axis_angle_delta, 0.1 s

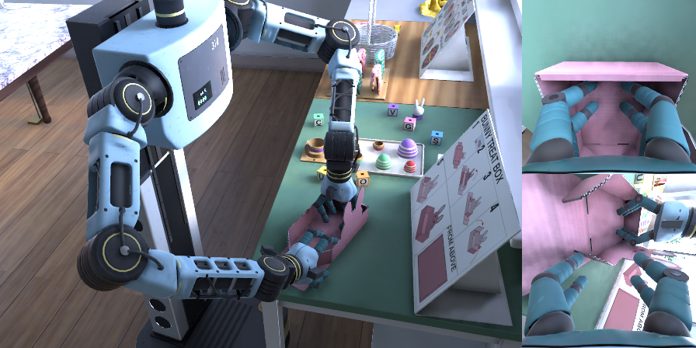R 402 -90 797, 22 86 -47, 11 45 88, 65, tips 19 -41 131, 19 41 131, -19 41 131, -19 -41 131. L 390 83 757, 0 0 -100, 97 -25 0, 31, tips 19 24 131, 19 -24 131, -19 -24 131, -19 24 131. Base. Camera 647 -873 1648, -35 72 -60, 92 39 -7

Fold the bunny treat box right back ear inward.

right position: -1.5 2.0 -0.4; rotation: -0.53 0.50 -0.68 0.2; gripper: 6.6; thumb: 0.0 0.0 0.0; index: 0.0 0.0 0.0; middle: 0.0 0.1 0.0; ring: 0.0 0.0 0.0
left position: 0.0 0.0 -1.0; rotation: 0.18 0.51 0.84 0.1; gripper: 3.4; thumb: 0.0 0.2 0.1; index: 0.0 0.0 0.0; middle: 0.0 -0.1 0.1; ring: 0.0 0.1 0.0
base: 0.0 0.0 0.0
